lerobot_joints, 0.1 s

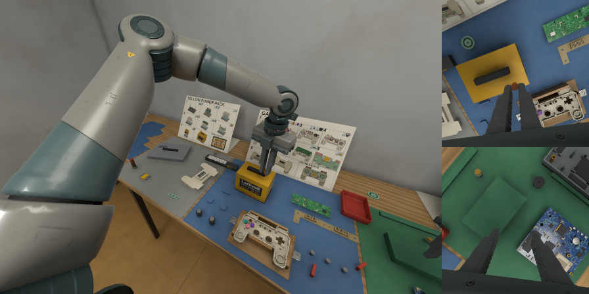R joints 123 70 -123 131 -95 90 -52, 459 -430 96, 10 -24 -97, -94 -35 -1, 60. L joints 124 14 -121 99 121 -67 45, 576 31 165, 1 0 -100, -41 -91 -1, 12. Torso joints 603. Base. Camera 137 31 545, 77 31 -56, 38 -93 0
{"right_j1.pos": 122.8, "right_j2.pos": 69.9, "right_j3.pos": -123.4, "right_j4.pos": 131.4, "right_j5.pos": -95.4, "right_j6.pos": 90.0, "right_j7.pos": -51.7, "right_grip.pos": 47, "left_j1.pos": 124.3, "left_j2.pos": 14.2, "left_j3.pos": -121.1, "left_j4.pos": 99.0, "left_j5.pos": 121.2, "left_j6.pos": -66.8, "left_j7.pos": 45.0, "left_grip.pos": 10, "t1.pos": 603.5, "forward.pos": 0.0, "left.pos": 0.0, "turn_left.pos": 0.0}

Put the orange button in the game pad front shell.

{"right_j1.pos": 124.2, "right_j2.pos": 75.3, "right_j3.pos": -125.0, "right_j4.pos": 126.1, "right_j5.pos": -99.2, "right_j6.pos": 93.6, "right_j7.pos": -55.3, "right_grip.pos": 47, "left_j1.pos": 128.2, "left_j2.pos": 16.3, "left_j3.pos": -121.3, "left_j4.pos": 112.2, "left_j5.pos": 120.4, "left_j6.pos": -62.3, "left_j7.pos": 53.9, "left_grip.pos": 8, "t1.pos": 603.2, "forward.pos": 0.0, "left.pos": 0.0, "turn_left.pos": 0.0}
